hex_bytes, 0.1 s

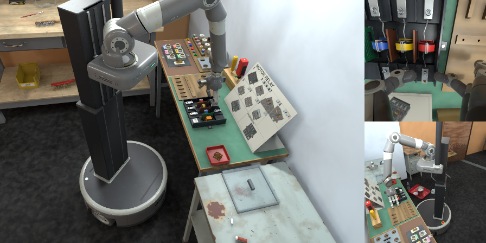R 257 1034 1196, 0 100 0, -25 0 97, 38, tips 0 -32 160, 30 113 167, 0 29 162, -30 113 166. Base. Camera 1081, 6 72 69, 100 -9 0

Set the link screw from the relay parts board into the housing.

8008008008008008009218007E681F80081A7EB8008008008008207E5800800800
